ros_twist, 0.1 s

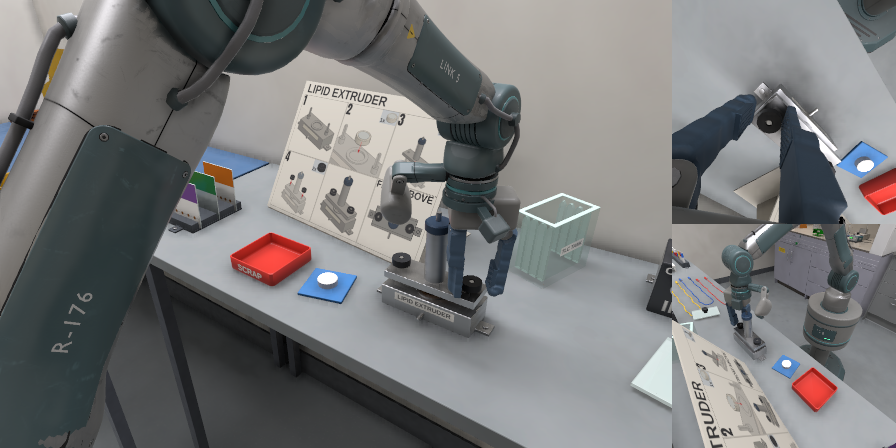R 559 -275 74, 0 -1 -100, -16 99 -1, 36. Camera -7 -267 473, 84 26 -47, 28 -96 -4

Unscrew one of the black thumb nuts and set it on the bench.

twist: {linear: {x: -0.011, y: -0.014, z: -0.003}, angular: {x: -0.02, y: 0.03, z: 0.99}}
gripper: {position: 0.022}
